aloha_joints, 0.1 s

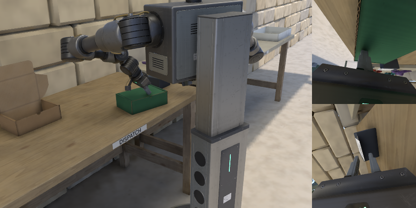R joints 26 56 -74 102 32 -18 -35, 579 -320 80, 93 27 -26, -25 -6 -97, 28. L joints 75 20 -104 110 -39 -21 77, 434 -34 91, 9 -57 -82, 100 3 9, 0. Torso joints 794. Base. Camera -861 831 645, 76 -53 -37, -58 -81 -3
[1.312, 0.343, -1.810, 1.920, -0.686, -0.366, 1.338, 0.00, 0.460, 0.970, -1.295, 1.772, 0.560, -0.313, -0.615, 0.26, 0.794, 0.000, 0.000, 0.000]

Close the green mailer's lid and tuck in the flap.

[1.298, 0.340, -1.814, 1.902, -0.675, -0.365, 1.318, 0.00, 0.468, 0.966, -1.292, 1.752, 0.548, -0.305, -0.602, 0.26, 0.794, 0.000, 0.000, 0.000]
